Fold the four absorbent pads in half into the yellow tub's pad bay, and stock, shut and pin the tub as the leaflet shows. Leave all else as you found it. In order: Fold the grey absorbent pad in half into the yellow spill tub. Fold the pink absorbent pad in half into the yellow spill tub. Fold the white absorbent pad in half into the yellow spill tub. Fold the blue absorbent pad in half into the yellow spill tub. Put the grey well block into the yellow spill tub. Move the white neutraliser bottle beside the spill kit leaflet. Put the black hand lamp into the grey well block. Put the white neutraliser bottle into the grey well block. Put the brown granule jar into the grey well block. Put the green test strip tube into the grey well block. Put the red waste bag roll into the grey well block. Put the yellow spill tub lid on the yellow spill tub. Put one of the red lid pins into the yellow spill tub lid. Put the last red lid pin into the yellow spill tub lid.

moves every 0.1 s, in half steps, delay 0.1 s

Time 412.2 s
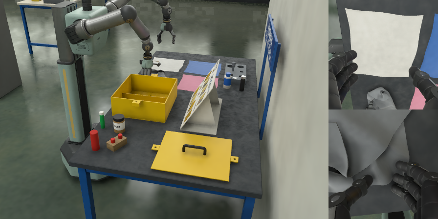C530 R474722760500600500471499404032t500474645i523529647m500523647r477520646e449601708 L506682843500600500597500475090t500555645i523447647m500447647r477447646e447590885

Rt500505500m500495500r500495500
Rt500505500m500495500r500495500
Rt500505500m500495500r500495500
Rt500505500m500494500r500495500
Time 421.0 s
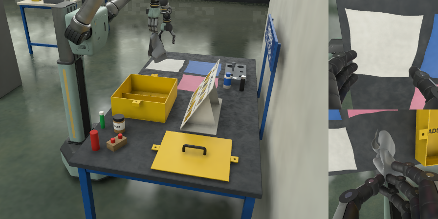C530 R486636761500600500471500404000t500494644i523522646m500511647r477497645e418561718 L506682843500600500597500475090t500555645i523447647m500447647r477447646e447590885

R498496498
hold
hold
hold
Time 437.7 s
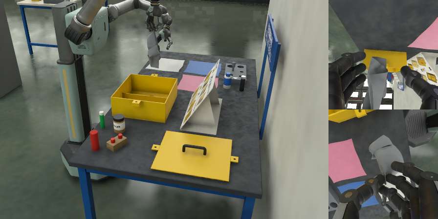C530 R487634760500600500410500544000t500494644i523522646m500511647r477497645e420562717 L498681804485564425598500480060t500540645i523462646m500462647r477462646e444620901

hold
hold
hold
hold
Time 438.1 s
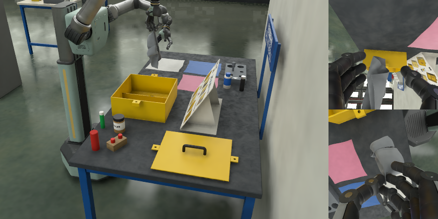C530 R487634760500600500411500545000t500494644i523522646m500511647r477497645e420562718 L498681804485564425598500480060t500540645i523462646m500462647r477462646e444620901

hold
hold
hold
hold
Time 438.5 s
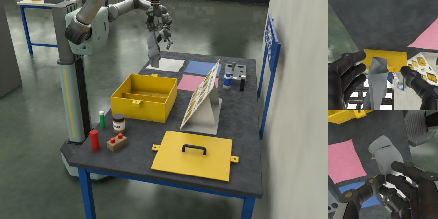C530 R487634760500600500410500545000t500494644i523522646m500511647r477497645e420562718 L498681804485564425598500480060t500540645i523462646m500462647r477462646e444620901

hold
hold
hold
hold
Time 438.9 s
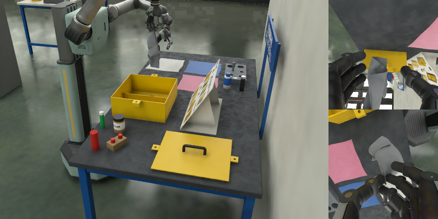C530 R487634760500600500410500544000t500494644i523522646m500511647r477497645e420562718 L498681804485564425598500480060t500540645i523462646m500462647r477462646e444620901

hold
hold
hold
hold
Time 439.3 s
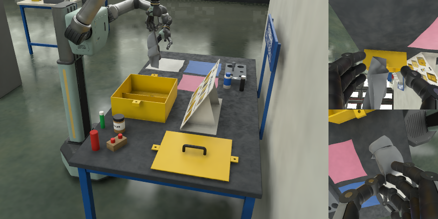C530 R487634760500600500410500544000t500494644i523522646m500511647r477497645e420562717 L498681804485564425598500480060t500540645i523462646m500462647r477462646e444620901

hold
hold
hold
hold
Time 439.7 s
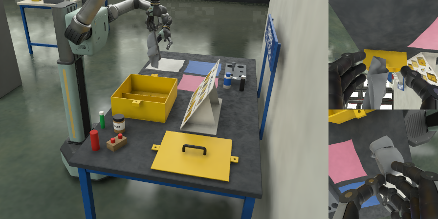C530 R487634760500600500410500544000t500494644i523522646m500511647r477497645e420562717 L498681804485564425598500480060t500540645i523462646m500462647r477462646e444620901

hold
hold
hold
hold
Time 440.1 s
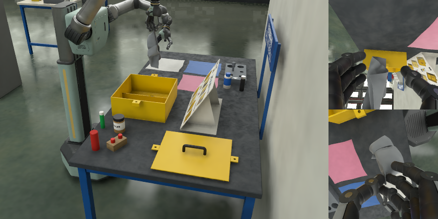C530 R487634760500600500410500544000t500494644i523522646m500511647r477497645e420562717 L498681804485564425598500480060t500540645i523462646m500462647r477462646e444620901

hold
hold
hold
hold
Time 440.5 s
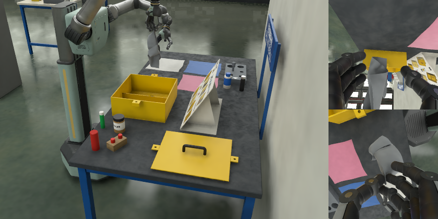C530 R487634760500600500410500544000t500494644i523522646m500511647r477497645e420562718 L498681804485564425598500480060t500540645i523462646m500462647r477462646e444620901

hold
hold
hold
hold
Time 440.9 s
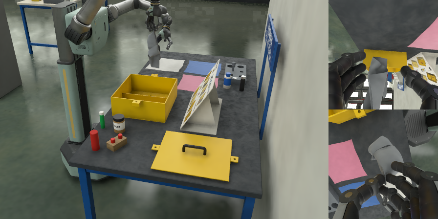C530 R487634760500600500410500544000t500494644i523522646m500511647r477497645e420562718 L498681804485564425598500480060t500540645i523462646m500462647r477462646e444620901

hold
hold
hold
hold
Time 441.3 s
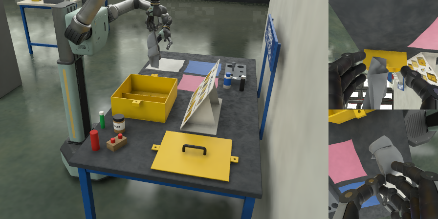C530 R487634760500600500410500544000t500494644i523522646m500511647r477497645e420562718 L498681804485564425598500480060t500540645i523462646m500462647r477462646e444620901

hold
hold
hold
hold
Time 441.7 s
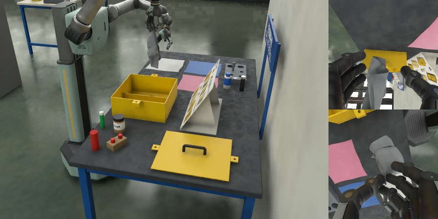C530 R487634760500600500410500544000t500494644i523522646m500511647r477497645e420562717 L498681804485564425598500480060t500540645i523462646m500462647r477462646e444620901

hold
hold
hold
hold
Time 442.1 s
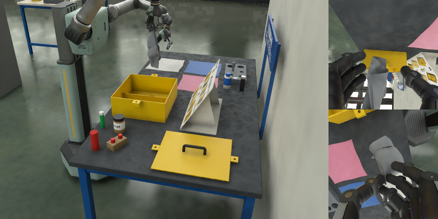C530 R487634760500600500410500544000t500494644i523522646m500511647r477497645e420562717 L498681804485564425598500480060t500540645i523462646m500462647r477462646e444620901

hold
hold
hold
hold
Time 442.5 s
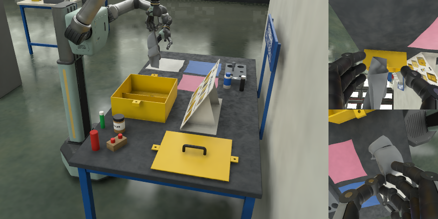C530 R487634760500600500410500544000t500494644i523522646m500511647r477497645e420562718 L498681804485564425598500480060t500540645i523462646m500462647r477462646e444620901

hold
hold
R497498497500508500500
R497498497500516500500
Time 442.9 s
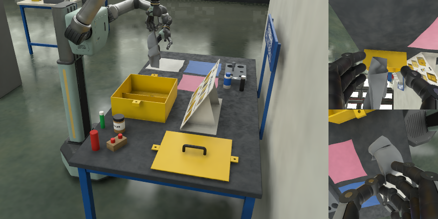C530 R487634760500600500410500544000t500494644i523522646m500511647r477497645e420562717 L498681804485564425598500480060t500540645i523462646m500462647r477462646e444620901

R496498499500526500500
R496500499500538498500e501500504
R498500498500544498500
R497498497500544500500e503502505
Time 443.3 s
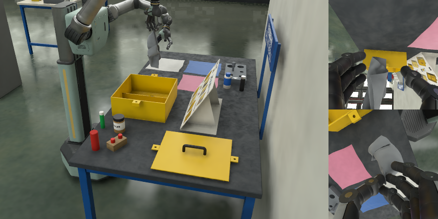C530 R487634760500600500421500561000t500494644i523522646m500511647r477497645e420562717 L498681804485564425598500480060t500540645i523462646m500462647r477462646e444620901

R497498497500546500500
R497498497500548500500e505502505
R497500497500546500500e500500508
R496500499500544500500
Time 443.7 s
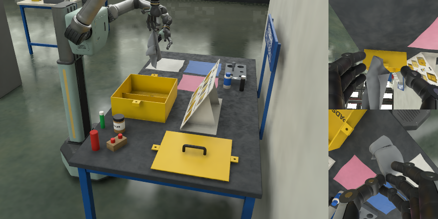C530 R487634760500600500446500584000t500494644i523522646m500511647r477497645e421563717 L498681804485564425598500480060t500540645i523462646m500462647r477462646e444620901

R496498499500546500500e505504505
R497498497500546500500e501500506
R497498497500546500500
R497498497500546498500e505500505
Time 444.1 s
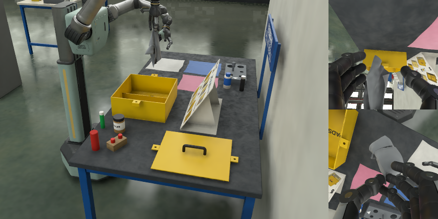C530 R487634760500600500478500598000t500494644i523522646m500511647r477497645e420562717 L498681804485564425598500480060t500540645i523462646m500462647r477462646e444620901

R498498498500544498500
R496500499500540500500e503502507
R496500499500532500500
R496498499500520500500
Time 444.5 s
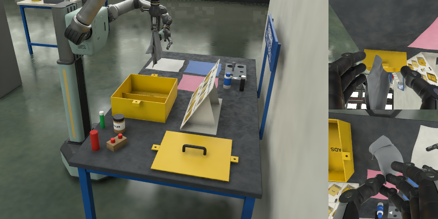C530 R487634760500600500511500599000t500494644i523522646m500511647r477497645e421563717 L498681804485564425598500480060t500540645i523462646m500462647r477462646e444620901

R497498497
R497500497500502500500
hold
hold
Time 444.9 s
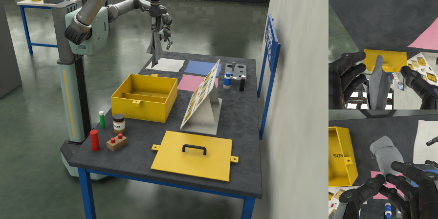C530 R487634760500600500520500598000t500494644i523522646m500511647r477497645e421563717 L498681804485564425598500480060t500540645i523462646m500462647r477462646e444620901

hold
hold
hold
hold
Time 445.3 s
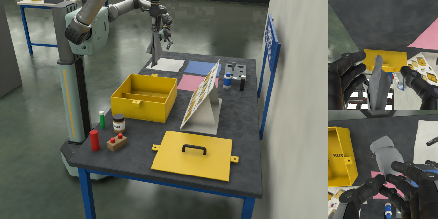C530 R487634760500600500520500598000t500494644i523522646m500511647r477497645e421563717 L498681804485564425598500480060t500540645i523462646m500462647r477462646e444620901

hold
hold
hold
hold
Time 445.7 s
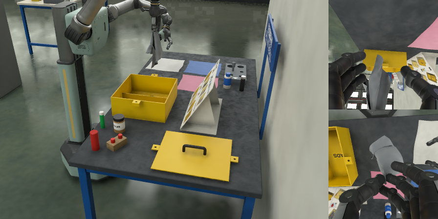C530 R487634760500600500520500598000t500494644i523522646m500511647r477497645e421563717 L498681804485564425598500480060t500540645i523462646m500462647r477462646e444620901

hold
hold
hold
hold
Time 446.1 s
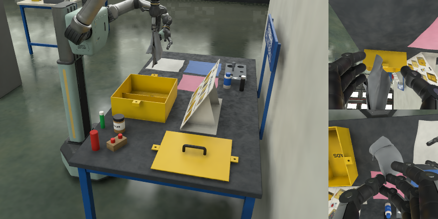C530 R487634760500600500520500598000t500494644i523522646m500511647r477497645e421563717 L498681804485564425598500480060t500540645i523462646m500462647r477462646e444620901

L499496487498500502500t500499500i500501500m500501500r500501500
L500492473494500501500t500495500i500505500m500505500r500505500
L504488454489500502500t500492500r500508500
L506484438487500503500t500495500i500505500m500505500r500505500
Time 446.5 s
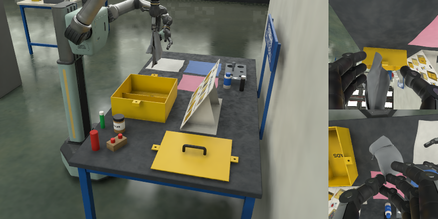C530 R487634760500600500520500598000t500494644i523522646m500511647r477497645e421563717 L499680800484562423598500480056t500538645i523464646m500464647r477464646e445621901

L506482428485500503500t500495500i500505500m500505500r500505500
L507482426483498502500t500495500i500505500m500505500r500504500e529504474
L503486431487498503500t500499500i500501500m500501500r500501500e529504472
L497490442491500502500t500493498i500503499m500503499r500504499
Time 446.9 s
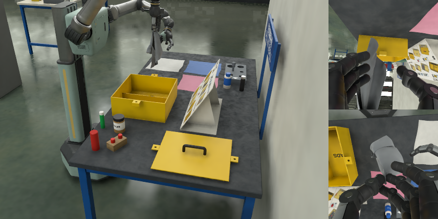C530 R487635760500600500520500598000t500494644i523522646m500511647r477497645e421563717 L501677785483553417598500480044t500532645i523470646m500470647r477470647e451622896

L493496451494500499500t500499500i500501500m500501500r500501500
L491500459t500496500i500502500m500502500r500502500
L492500465t500491498i500505499m500505499r500505499
L492500465t500500501i500500501m500500501r500500501
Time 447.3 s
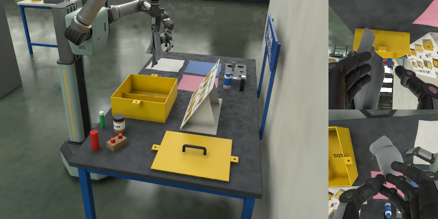C530 R487634760500600500520500598000t500494644i523522646m500511647r477497645e421563717 L500676775482550415598500480040t500529644i523471646m500471646r477472646e455623892

L491502467i500500501m500500501r500499500
L491502469
L493500476t500503500r500499500
L495498485
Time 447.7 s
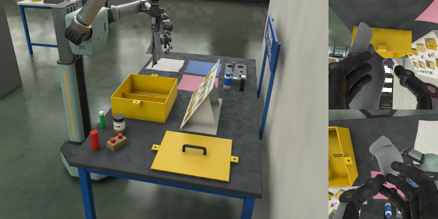C530 R487634760500600500520500598000t500494644i523522646m500511647r477497645e421563717 L498677768482550415598500480039t500529645i523472647m500472647r477472646e458624888

L495498493
Lm500500499
hold
hold
